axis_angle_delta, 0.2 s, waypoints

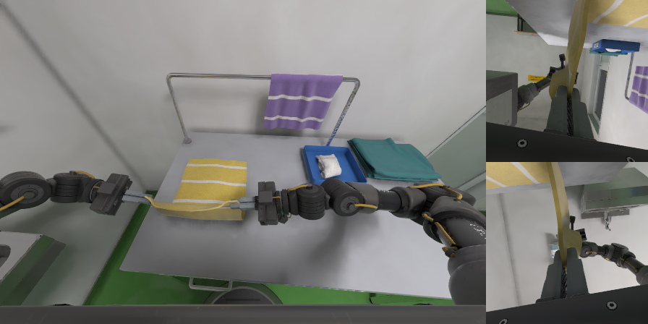R 364 24 971, 8 97 -23, -99 5 -13, 3. L 381 288 971, -5 -97 -23, 99 -8 14, 3. Base. Head 0 47. Camera 130 0 1405, 68 0 -73, 0 -100 0

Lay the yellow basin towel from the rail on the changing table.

right position: -2.0 0.2 -2.2; rotation: -0.13 -0.94 -0.31 0.2; gripper: 0.0
left position: -2.0 0.2 -2.2; rotation: -0.76 0.26 0.60 0.4; gripper: 0.0
base: 0.0 0.0 -0.1
head: -0.1 0.0
